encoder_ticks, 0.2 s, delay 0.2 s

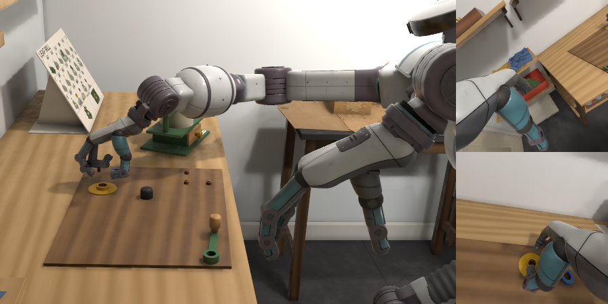R joints 112 37 -75 86 52 -64 73, 955 -114 41, 8 33 -94, 97 -25 0, 24, tips 24 27 133, 25 89 135, 9 54 93. L joints 37 75 43 112 81 -100 12, 546 602 289, 0 0 -100, -100 0 0, 119, tips 21 13 152, 30 -130 154, 6 -130 154. Torso joints 286. Base. Camera 714 1248 665, -5 -93 -37, -100 4 5
3322,2469,1199,3021,2643,1325,2876,24,24,27,133,25,89,135,9,54,93,2465,2904,2536,3327,2971,913,2186,119,21,13,152,30,-130,154,6,-130,154,286,0,0,2048

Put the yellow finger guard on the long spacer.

3309,2469,1198,3018,2632,1336,2879,24,24,27,133,25,89,134,9,54,93,2465,2905,2535,3326,2971,914,2187,119,21,13,152,30,-130,154,6,-130,154,286,0,0,2048
